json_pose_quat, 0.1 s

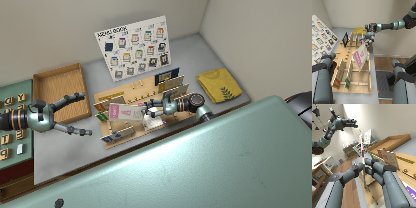R 372 -71 190, 29 95 -8, 87 -29 -39, 0, tips 0 -8 144, 12 6 146, -12 6 146. L 380 144 317, 0 -87 -50, -100 0 0, 126, tips 0 75 145, 12 -74 147, -12 -74 147. Base. Camera 110 -23 777, 41 -16 -90, -37 -93 0
{"right": {"position": [0.372, -0.071, 0.190], "rotation": [0.506, -0.664, -0.312, -0.453], "gripper": 0.000, "thumb": [0.000, -0.008, 0.144], "index": [0.012, 0.006, 0.146], "middle": [-0.012, 0.006, 0.146]}, "left": {"position": [0.380, 0.144, 0.317], "rotation": [0.354, 0.611, -0.612, 0.354], "gripper": 0.126, "thumb": [0.000, 0.075, 0.145], "index": [0.012, -0.074, 0.147], "middle": [-0.012, -0.074, 0.147]}, "base": [0.000, 0.000, 0.000]}

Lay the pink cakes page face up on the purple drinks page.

{"right": {"position": [0.362, -0.087, 0.188], "rotation": [0.540, -0.680, -0.171, -0.465], "gripper": 0.001, "thumb": [0.000, 0.017, 0.128], "index": [0.012, -0.015, 0.135], "middle": [-0.012, -0.013, 0.135]}, "left": {"position": [0.381, 0.144, 0.317]}}
